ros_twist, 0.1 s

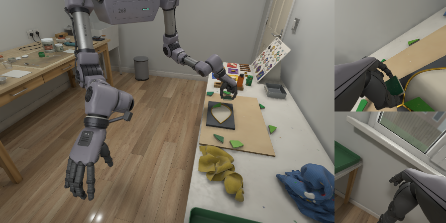R 575 -423 173, 14 -2 -99, 61 -79 10, 96, tips 15 -12 123, 26 105 124, 5 106 125, -16 106 122, -40 102 103. L 389 408 74, 5 -3 -100, -69 -72 -2, 29, tips 15 -16 124, 23 -75 126, 5 -45 64, -12 -42 57, -28 -39 52. Base. Camera 960 -496 620, -66 52 -55, 61 79 2

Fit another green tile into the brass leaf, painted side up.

right_twist: {linear: {x: 0.000, y: 0.000, z: 0.000}, angular: {x: 0.00, y: 0.00, z: 0.00}}
right_gripper: {position: 0.096}
right_thumb: {thumb_x: 0.000, thumb_y: 0.000, thumb_z: 0.000}
right_index: {index_x: 0.000, index_y: 0.000, index_z: 0.000}
right_middle: {middle_x: 0.000, middle_y: 0.000, middle_z: 0.000}
right_ring: {ring_x: 0.000, ring_y: 0.000, ring_z: 0.000}
right_little: {little_x: 0.000, little_y: 0.000, little_z: 0.000}
left_twist: {linear: {x: 0.018, y: -0.250, z: -0.006}, angular: {x: 0.15, y: 0.14, z: 0.01}}
left_gripper: {position: 0.013}
left_thumb: {thumb_x: 0.000, thumb_y: 0.000, thumb_z: 0.000}
left_index: {index_x: 0.000, index_y: 0.000, index_z: 0.000}
left_middle: {middle_x: 0.000, middle_y: 0.000, middle_z: 0.000}
left_ring: {ring_x: 0.000, ring_y: 0.000, ring_z: 0.000}
left_little: {little_x: 0.000, little_y: 0.000, little_z: 0.000}
cmd_vel: {linear: {x: 0.000, y: 0.000}, angular: {z: 0.00}}
